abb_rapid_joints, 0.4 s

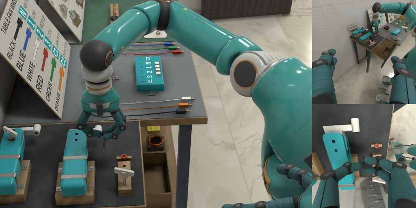R joints 49 97 -16 117 -80 93 61, 409 -385 98, 0 1 -100, -92 39 1, 3, tips 0 -12 129, 12 9 131, -12 7 131. L joints 71 55 21 144 -74 89 -69, 330 107 328, 32 -83 -46, -94 -34 -5, 126, tips 0 75 145, 12 -74 147, -12 -74 147. Torso joints 403. Base. Camera 726 516 907, -37 -71 -60, -89 46 0
T_ROB_R: MoveAbsJ [48.7,97.4,-15.7,116.7,-80.2,93.2,61.3], vmax, fine, tool0;
T_ROB_R: g_MoveTo 2.7;
T_ROB_R: Set_thumb [0.0,-11.8,129.1];
T_ROB_R: Set_index [11.5,8.9,130.9];
T_ROB_R: Set_middle [-11.5,7.1,130.5];
T_ROB_L: MoveAbsJ [70.8,55.2,20.6,144.0,-73.8,89.3,-68.7], vmax, fine, tool0;
T_ROB_L: g_MoveTo 126.1;
T_ROB_L: Set_thumb [0.0,75.1,145.4];
T_ROB_L: Set_index [11.5,-74.0,146.6];
T_ROB_L: Set_middle [-11.5,-74.0,146.6];
Set_torso [403.2];
Set_base [0.0,0.0,0.0];

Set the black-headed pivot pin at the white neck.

T_ROB_R: MoveAbsJ [53.1,94.7,-17.6,100.8,-83.5,97.9,47.4], vmax, fine, tool0;
T_ROB_R: g_MoveTo 0.5;
T_ROB_R: Set_thumb [0.0,-10.1,128.4];
T_ROB_R: Set_index [11.5,5.9,128.9];
T_ROB_R: Set_middle [-11.5,7.0,129.9];
